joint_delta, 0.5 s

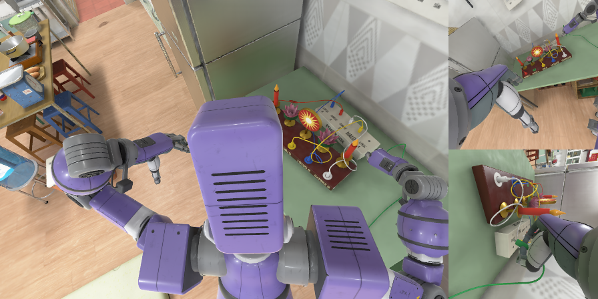R joints 6 45 42 121 69 -61 -78, 442 -458 134, 62 -44 -65, 55 83 -4, 2, tips 19 34 106, 18 58 108, 6 45 62, -10 44 55. L joints 126 67 -22 130 124 -111 42, 267 217 429, 0 0 -100, -82 57 0, 96, tips 15 12 123, 21 -106 124, 4 -106 125, -13 -107 122. Torso joints 396. Base. Camera 28 -32 924, 49 19 -85, 8 -98 -17

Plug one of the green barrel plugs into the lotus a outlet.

R655500356323579669236498t502513493i503487492m500500500r500500500 L504498499498501498502500 T499
